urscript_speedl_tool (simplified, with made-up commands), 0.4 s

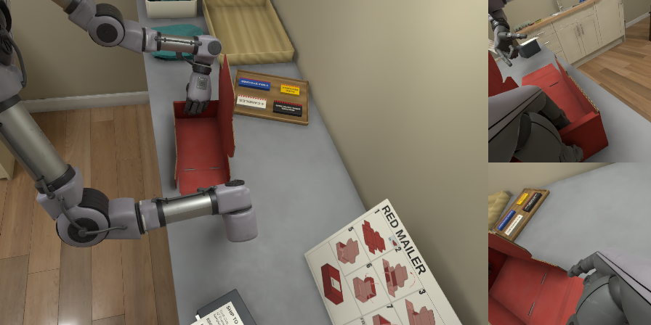R 34 874 537, -67 46 59, 73 56 39, 72, tips 15 -13 123, 26 105 125, 5 44 74, -11 40 66, -27 38 60. L -81 939 903, -24 97 -3, -11 0 99, 3, tips 16 -36 124, 21 -54 126, 5 -54 125, -11 -54 121, -29 -53 109. Base. Camera 986, 10 80 59, 99 -12 0

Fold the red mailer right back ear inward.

right: speedl(in_tool([-0.005, 0.124, 0.099, 0.02, 0.00, 0.03]), a=5)
right: rq_move(65)
right: set_thumb([0.000, 0.000, 0.000])
right: set_index([0.000, 0.000, 0.000])
right: set_middle([0.000, 0.000, 0.000])
right: set_ring([0.000, 0.000, 0.000])
right: set_little([0.000, 0.000, 0.000])
left: speedl(in_tool([0.001, 0.000, 0.002, 0.00, 0.00, -0.01]), a=5)
left: rq_move(255)
left: set_thumb([0.000, 0.000, 0.000])
left: set_index([0.000, 0.000, 0.000])
left: set_middle([0.000, 0.000, 0.000])
left: set_ring([0.000, 0.000, 0.000])
left: set_little([0.000, 0.000, 0.000])
set_base([0.000, 0.000, 0.000])
